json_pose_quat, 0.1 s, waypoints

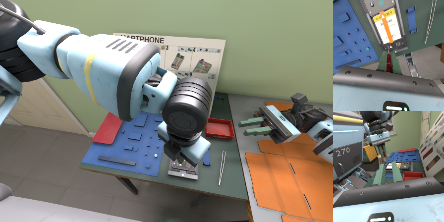R 477 -191 111, -32 95 0, 95 32 0, 20. L 372 -1 78, 0 0 -100, -56 -83 0, 10. Base. Head 9 49. Camera 223 12 439, 65 10 -75, 15 -99 0
{"right": {"position": [0.477, -0.191, 0.111], "rotation": [0.575, -0.412, -0.575, -0.411], "gripper": 0.020}, "left": {"position": [0.372, -0.001, 0.078], "rotation": [0.000, 0.956, -0.293, -0.002], "gripper": 0.010}, "base": [0.000, 0.000, 0.000], "head": [0.152, 0.849]}

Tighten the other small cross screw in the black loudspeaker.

{"right": {"rotation": [0.576, -0.411, -0.575, -0.412]}, "left": {"position": [0.372, -0.005, 0.078], "rotation": [0.000, 0.988, -0.157, -0.001], "gripper": 0.000}, "head": [0.166, 0.839]}
